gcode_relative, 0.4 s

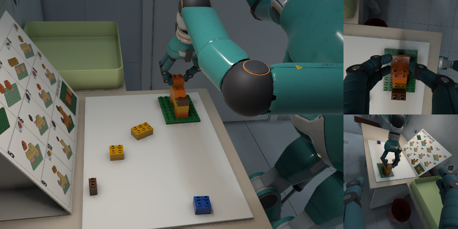R 291 -392 303, 56 73 -38, 81 -40 42, 126, tips 0 -75 146, 12 74 147, -12 74 147. L 419 -170 97, 0 -31 -95, -100 5 -2, 26, tips 0 21 145, 12 -22 147, -12 -22 147. Base. Camera 695 657 586, -25 -78 -58, -96 26 6

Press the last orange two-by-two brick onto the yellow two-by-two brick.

T2 G91 G1 X0.3 Y0.7 Z-10.3 A0.0 B0.0 C0.0 S10.6
